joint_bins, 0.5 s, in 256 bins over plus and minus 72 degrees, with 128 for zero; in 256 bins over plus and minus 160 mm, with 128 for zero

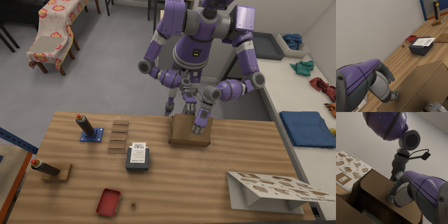R joints 30 29 -70 111 -72 -63 94, 430 -10 142, 81 11 -57, 57 7 82, 0, tips 14 46 122, 22 51 125, 5 49 125, -12 51 121. L joints 76 26 -76 101 27 -70 59, 526 -7 162, 9 -2 -100, -95 28 -9, 28, tips 15 -27 124, 21 -70 125, 4 -70 125, -13 -70 122. Torso joints 494. Base. Camera 924 -243 937, -53 9 -84, -3 99 12

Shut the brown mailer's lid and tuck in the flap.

125 126 125 119 119 127 138 0 125 108 137 130 140 134 127 133 131 128 128 128 123 127 126 123 122 134 129 86 129 130 128 128 128 128 128 128 128 128 128 128 128 128 128 128
